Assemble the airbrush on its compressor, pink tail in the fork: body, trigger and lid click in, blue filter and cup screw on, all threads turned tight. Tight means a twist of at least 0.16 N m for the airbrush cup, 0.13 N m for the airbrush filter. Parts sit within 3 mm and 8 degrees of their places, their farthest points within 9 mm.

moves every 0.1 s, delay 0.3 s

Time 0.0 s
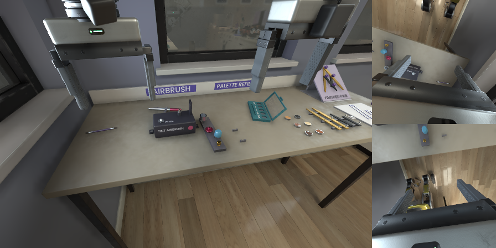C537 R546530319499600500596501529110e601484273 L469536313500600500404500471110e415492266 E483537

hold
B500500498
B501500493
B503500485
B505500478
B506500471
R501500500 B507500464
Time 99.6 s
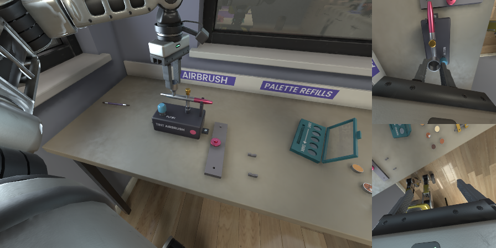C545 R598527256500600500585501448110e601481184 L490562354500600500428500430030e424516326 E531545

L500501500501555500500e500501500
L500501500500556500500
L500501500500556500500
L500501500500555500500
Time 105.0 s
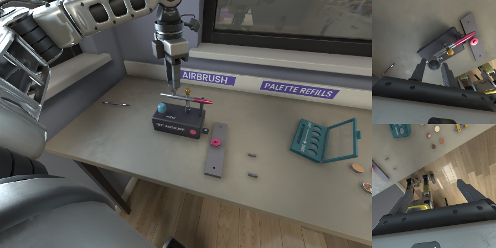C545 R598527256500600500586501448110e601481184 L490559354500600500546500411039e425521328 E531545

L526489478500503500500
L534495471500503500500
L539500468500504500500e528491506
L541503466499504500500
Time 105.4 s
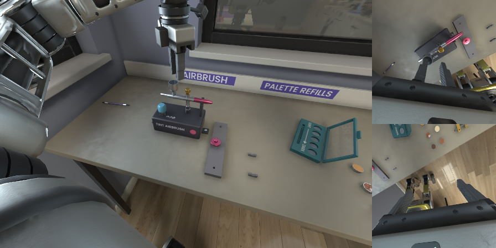C545 R598527256500600500586501448110e601481184 L497552349500600500544500410030e430517329 E531545

L541505467500504500500
L537509469500504500500
L529517476500504499500
L520525484499504499500
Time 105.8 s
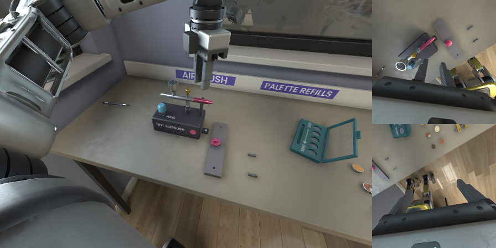C545 R598527256500600500586501448110e601481184 L514553334500600500539500408030e444514332 E531545

L511534492499504500500e507513503
L504541497500504500500e500516503
L501544499500504500500e498519503
L500544500500504500500e499518502
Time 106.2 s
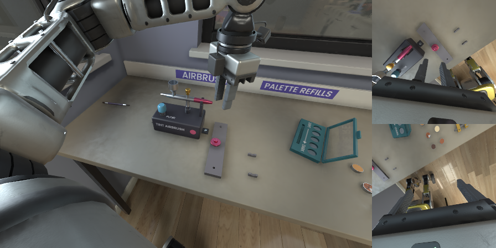C545 R598527256500600500586501448110e601481184 L524563326500600500533500406030e453518333 E531545

L500541501500504500500
L499536501500503499500
L499528500500502499500
L500520500
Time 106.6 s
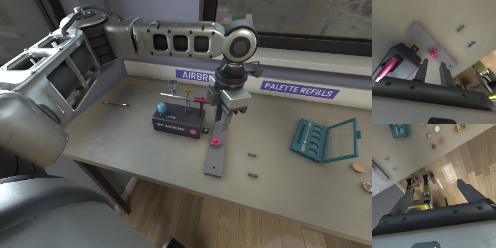C545 R598526256499600500586501448110e601481184 L524582326499600500527500404030e453525334 E531545

L501512500500501500500
L500506500
hold
L500500500
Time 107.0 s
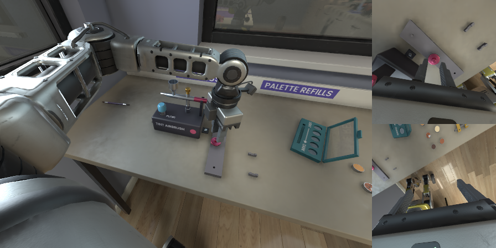C545 R598526256499600500586501448110e601481184 L524591326500600500525500403030e452530334 E531545

L500500500
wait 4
L500503500
L500506500
L500508500
L500509500501500500500
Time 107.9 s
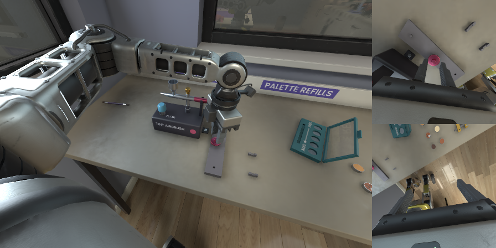C545 R598526256499600500586501448110e601481184 L524592326500600500525500403030e452531334 E531545

L500507500
L500503500
hold
L500500500500500500478
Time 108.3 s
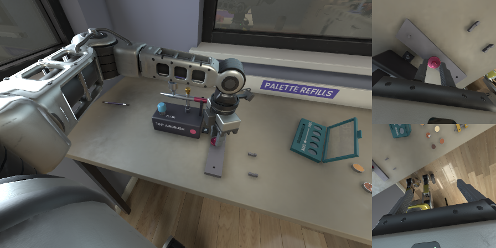C545 R598526256499600500586501448110e601481184 L524596326500600500525500403030e453532334 E531545

hold
hold
hold
hold
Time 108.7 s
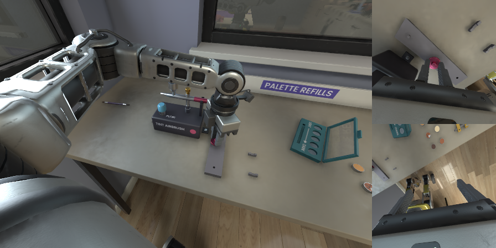C545 R598526256499600500586501448110e601481184 L524596326500600500525500403012e453532334 E531545

L500500501500500500496
hold
L500500500
hold
L500499500
L500497500
L500493500
L500487500
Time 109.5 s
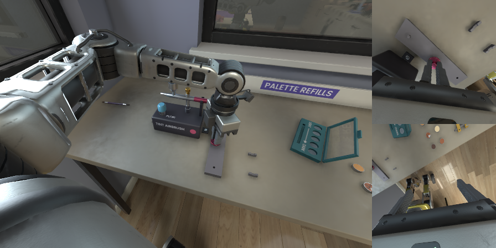C545 R598526256499600500586501448110e601481184 L524596326500600500525500403012e453532334 E531545

L499480500500499500500
L498472501500498500500
L497464502500496500500e497481499
L496456503499494500500e497476498
